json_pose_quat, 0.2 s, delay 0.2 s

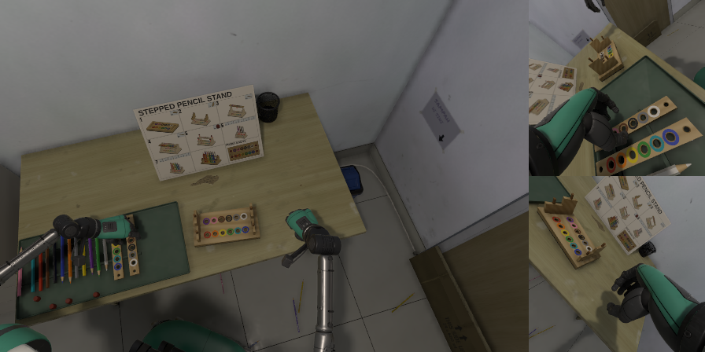R 604 -213 899, 10 -6 -99, 61 79 1, 24, tips 15 27 124, 21 66 125, 4 66 126, -13 67 122, -28 69 110. L 394 302 808, 0 -1 -100, -62 79 -1, 25, tips 15 -19 124, 15 -74 125, 7 -43 74, -10 -40 66, -22 -39 60. Base. Camera 271 -228 1937, 41 16 -90, 37 -93 1
{"right": {"position": [0.604, -0.213, 0.899], "rotation": [0.056, 0.323, 0.945, -0.014], "gripper": 0.024, "thumb": [0.015, 0.027, 0.124], "index": [0.021, 0.066, 0.125], "middle": [0.004, 0.066, 0.126], "ring": [-0.013, 0.067, 0.122], "little": [-0.028, 0.069, 0.110]}, "left": {"position": [0.394, 0.302, 0.808], "rotation": [0.003, 0.325, -0.946, 0.005], "gripper": 0.025, "thumb": [0.015, -0.019, 0.124], "index": [0.015, -0.074, 0.125], "middle": [0.007, -0.043, 0.074], "ring": [-0.010, -0.040, 0.066], "little": [-0.022, -0.039, 0.060]}, "base": [0.000, 0.000, 0.000]}

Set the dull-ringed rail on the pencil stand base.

{"right": {"position": [0.607, -0.219, 0.899], "rotation": [0.058, 0.329, 0.942, -0.016], "thumb": [0.016, 0.027, 0.124], "ring": [-0.012, 0.066, 0.122]}, "left": {"position": [0.392, 0.303, 0.807], "rotation": [0.002, 0.317, -0.948, 0.000], "middle": [0.006, -0.044, 0.074], "ring": [-0.010, -0.040, 0.067], "little": [-0.021, -0.038, 0.060]}}
